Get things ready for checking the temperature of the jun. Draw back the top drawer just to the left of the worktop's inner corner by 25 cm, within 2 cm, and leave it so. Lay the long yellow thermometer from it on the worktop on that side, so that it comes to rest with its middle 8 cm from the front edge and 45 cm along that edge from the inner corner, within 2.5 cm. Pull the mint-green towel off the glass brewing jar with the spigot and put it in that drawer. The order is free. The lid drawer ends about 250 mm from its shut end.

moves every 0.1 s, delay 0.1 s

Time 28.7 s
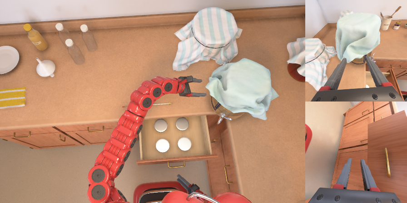C570 R537892266438546564496417556028e571821193 L561763363581556518521500402065e476736311

L554450497501496497503e546481504
L553450496501496497500e540469504
L551452496
L543458496501497498500
L532467498
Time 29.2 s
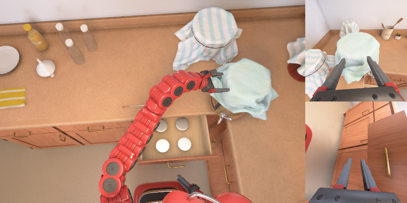C570 R537892266438546564496417556028e571820193 L582744362581554521526500403068e494727313

L519479498
L508489499
hold
hold
hold
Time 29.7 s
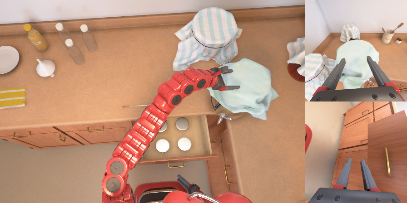C570 R537892266438546564496417556028e571820193 L588738362582553523527500404068e499719313

hold
hold
L499499498
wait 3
L501506500
L504514501
L507523502
L509527502
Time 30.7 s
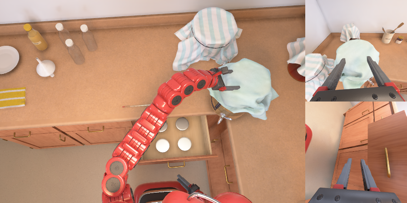C570 R537892266438546564496417556028e571820193 L589739362582553523527500404068e500720313

L507525502
L504520501
L501515500
L500512499500499500493
L498509499
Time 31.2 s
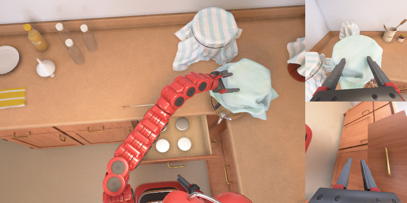C570 R537892266438546564496417556028e571820193 L592749363582553523527500404068e502725313

L497505499500499500490
L496505498500500500490
L496504498499500500490
L495504498499500501490
L495503497499500501490
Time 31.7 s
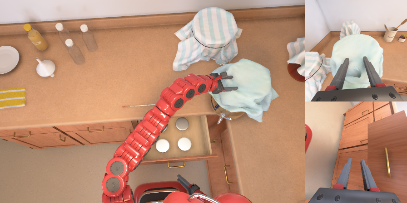C570 R537892266438546564496417556028e571820194 L592750363582551524528501404044e501728312

L494503497499500501490
L494503497499500501490
L494503498499500502490
L494502498499500502490
L493503498499500502490
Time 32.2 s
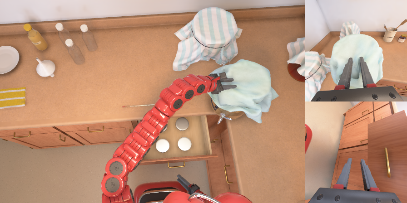C570 R537892266438546564496417556028e571820194 L591751363582551524528500404016e500728312

L493502498499500501493
L493503499500500501494
L494503499
hold
hold
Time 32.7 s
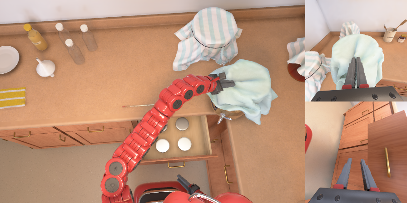C570 R537892266438546564496417556028e571820194 L590750362583551524528500404003e500729311

L494492499500500501500
L493478499500501499500
L491457499501501496500
L491438498502502493500
L489428495502503492495
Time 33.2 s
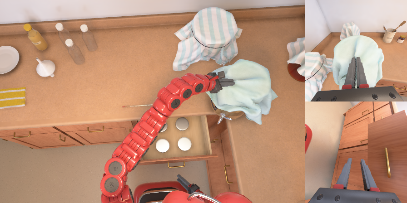C570 R537892266438546564496417556028e571820193 L588743363584549524528500404003e498725312

L487424493502505491500
L485421494502506491500
L482423493502507491500
L479423491502507491500e483462511
L475424488502507491500e483465510
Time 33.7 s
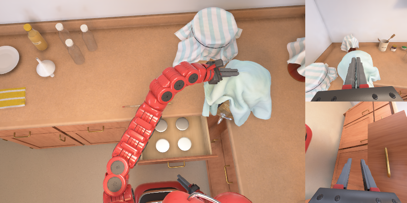C570 R537892266438546564496417556028e571820193 L584717361590540520522500402002e494715316

L470428484501507492500e479468507
L464431481502507492500
L459435478501507492500
L454440475501507492500
L450445474501506491500
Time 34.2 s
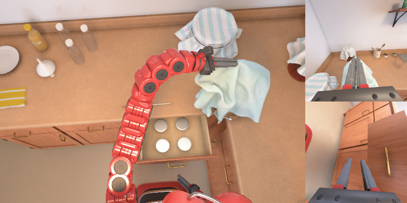C570 R537892266438546564496417556028e571821193 L572690356595529513514500401002e485703318

L447448472501506492500
L445454469501506492500
L443457466500506492500
L442464461500507492500
L441472457500507493500
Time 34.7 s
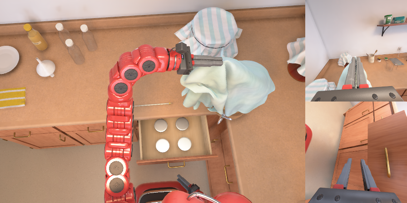C570 R537892266438546564496417556028e571821193 L550668345598518506506500400002e465696317

L442486453500508495500
L444500450500507496500
L451519450500508497500
L458536455499507498500
L468553463499506501500
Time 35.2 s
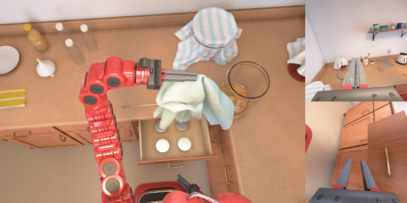C570 R537892266438546564496417556028e571821193 L530665328599511499499500400002e450702314

L477565473499504504500
L486572483500502506500
L493575490500501507500
L497576494500501507500
L499577497500500506500
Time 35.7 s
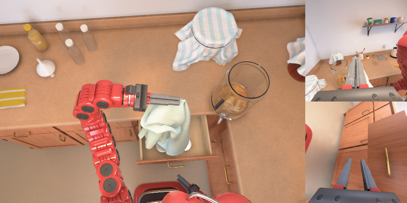C570 R537892266438546564496417556028e571821193 L521689318599515495495500400002e442725311

Re500500500 L499578498500500506500e500560487
L499577499500500506500e495557482
L500577498500500507500e490552477
L500577497500500507500e488548473
L500577497500500507500e485544468
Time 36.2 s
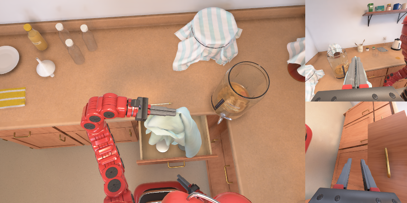C570 R537892266438546564496417556028e571820193 L520719318598522495495500400002e442749305

L500577497500500507500e488541467
L500577497500500507500e492541469
L500576497501500507500e497542472
L500577498501499506500e501542473
L500577498500499506500e503542473
